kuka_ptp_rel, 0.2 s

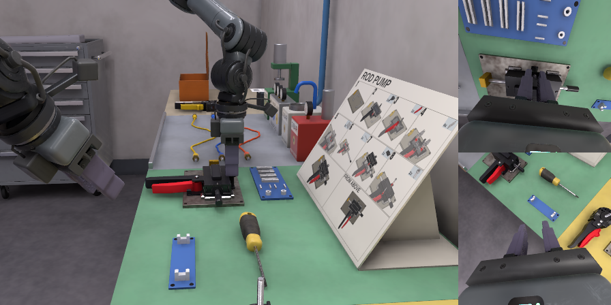R joints 40 99 -115 135 10 -6 -144, 204 -293 170, 42 49 -77, 76 -64 0, 32. L joints 61 18 -99 82 -67 -24 -33, 413 66 55, 0 0 -100, -6 -100 0, 15. Torso joints 507. Base. Camera 328 -848 388, 8 95 -31, 100 -9 0

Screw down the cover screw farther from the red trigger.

L: PTP_REL {A1 -3.08, A2 0.43, A3 4.88, A4 -0.64, A5 -2.46, A6 -3.07, A7 20.68}
